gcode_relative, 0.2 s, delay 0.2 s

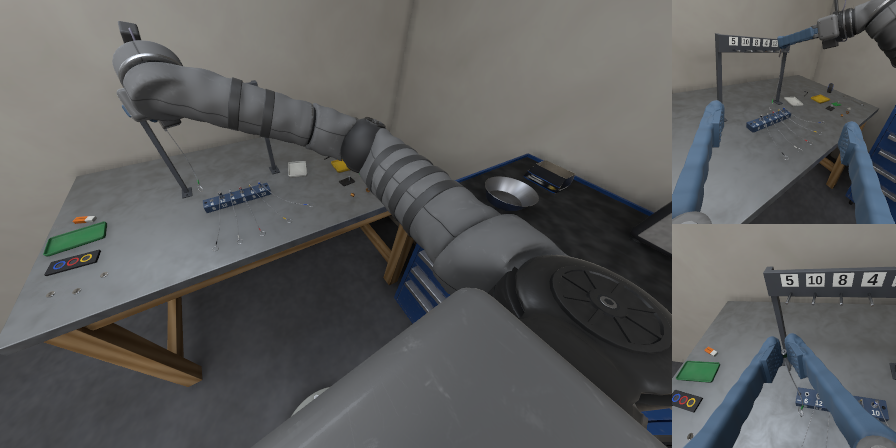R 758 22 366, 90 17 -40, 20 -98 1, 4. L 513 317 323, 61 -79 -9, -79 -61 0, 124. Camera 87 -42 566, 58 -36 -73, -53 -85 0

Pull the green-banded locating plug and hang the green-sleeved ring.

T1 G91 G1 X17.7 Y-33.6 Z24.9 A0.5 B-1.6 C-2.4 S0.0
